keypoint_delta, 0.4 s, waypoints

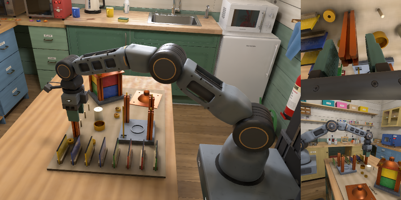R -251 533 759, 0 100 -1, 6 1 100, 45. Base. Camera 649, 3 52 86, 100 -5 0

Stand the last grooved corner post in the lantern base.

R500499500502501540498500460 B500500500
